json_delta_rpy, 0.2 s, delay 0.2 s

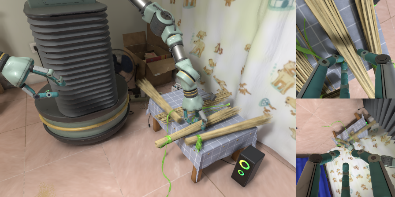R 449 -120 529, 13 76 -64, -40 63 67, 36, tips 0 -26 147, 22 13 147, -22 13 147. L 592 389 260, 23 15 -96, 97 3 24, 28, tips 0 42 147, 8 -9 147, -8 -9 147. Camera 1063 -102 834, -74 38 -56, 47 88 -2

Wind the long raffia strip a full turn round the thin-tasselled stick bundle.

{"right": {"grip": 0.26}, "left": {"position": {"x": 0.8, "y": -0.2, "z": 9.8}, "grip": 0.09}}
